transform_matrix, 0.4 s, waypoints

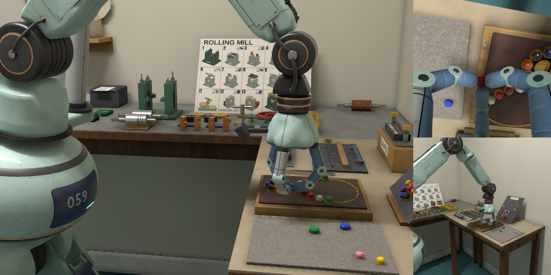R 488 52 43, 0 0 -100, 14 99 0, 12, tips 0 -15 133, 11 7 133, -12 6 133. Camera 682 -789 367, -38 89 -25, 92 39 -1
matrix: -0.990 0.138 -0.004 0.488 0.138 0.990 -0.004 0.052 0.003 -0.005 -1.000 0.043; gripper: 0.012; thumb: 0.000 -0.015 0.133; index: 0.011 0.007 0.133; middle: -0.012 0.006 0.133

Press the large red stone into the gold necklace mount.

matrix: -0.988 0.154 -0.005 0.453 0.154 0.988 0.000 0.119 0.005 -0.001 -1.000 0.040; gripper: 0.000; thumb: 0.000 -0.004 0.125; index: -0.002 -0.002 0.122; middle: 0.000 -0.002 0.123
